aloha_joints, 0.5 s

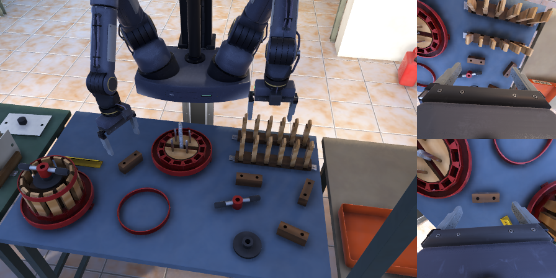R joints -23 38 -34 110 16 32 104, 452 -203 123, 8 14 -99, 84 -54 0, 110. L joints -7 19 -11 101 -19 60 6, 442 271 247, 0 0 -100, 0 100 0, 110. Torso joints 570. Base. Camera 1242 119 931, -71 -3 -70, -5 100 0
[-0.128, 0.334, -0.200, 1.763, -0.330, 1.052, 0.104, 1.00, -0.399, 0.663, -0.598, 1.920, 0.285, 0.559, 1.814, 1.00, 0.570, 0.000, 0.000, 0.000]

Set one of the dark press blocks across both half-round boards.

[-0.127, 0.333, -0.200, 1.764, -0.330, 1.052, 0.103, 1.00, -0.290, 0.789, -0.502, 1.930, 0.379, 0.391, 1.775, 1.00, 0.570, 0.000, 0.000, 0.000]
